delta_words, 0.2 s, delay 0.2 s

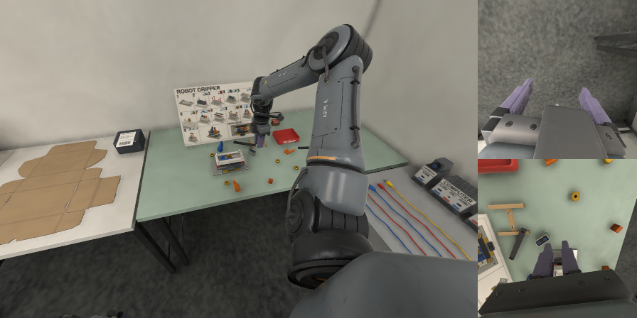R 95 543 671, 0 100 1, 37 1 -93, 20. L -320 672 1, 0 100 0, 10 0 99, 94. Base. Head -84 44. Camera 1447, 0 69 72, 100 0 0

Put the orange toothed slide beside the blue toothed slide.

R right 90 down 17 away 28 cw 43 L right 0 tipaway 0
